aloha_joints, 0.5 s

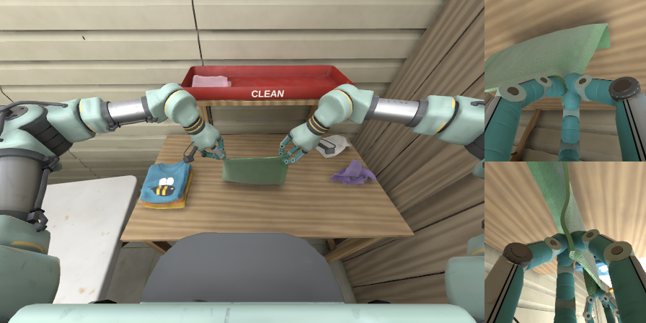R joints 100 47 -104 106 -98 70 88, 508 -156 214, 10 37 -92, -64 74 23, 0, tips 0 -5 147, 9 7 148, -5 3 148. L joints 92 37 -92 105 -108 78 140, 509 77 215, 10 -37 -92, -4 93 -38, 0, tips 0 7 142, 1 -7 141, -9 3 141. Torso joints 368. Base. Head 0 48. Camera 105 0 640, 67 0 -75, 0 -100 0
[1.607, 0.645, -1.611, 1.841, -1.891, 1.359, 2.436, 0.00, 0.000, 0.007, 0.142, 0.001, -0.007, 0.141, -0.009, 0.003, 0.141, 1.740, 0.818, -1.807, 1.857, -1.711, 1.230, 1.533, 0.00, 0.000, -0.005, 0.147, 0.009, 0.007, 0.148, -0.005, 0.003, 0.148, 0.368, 0.000, 0.000, 0.000, 0.000, 0.838]

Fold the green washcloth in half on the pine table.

[1.523, 0.698, -1.657, 2.038, -1.997, 1.293, 2.622, 0.21, 0.000, -0.016, 0.125, -0.023, 0.013, 0.114, 0.023, 0.013, 0.115, 1.657, 0.886, -1.843, 2.051, -1.829, 1.154, 1.709, 0.37, 0.000, 0.029, 0.119, -0.031, -0.018, 0.105, 0.033, -0.019, 0.104, 0.368, 0.000, 0.000, 0.000, 0.001, 0.838]
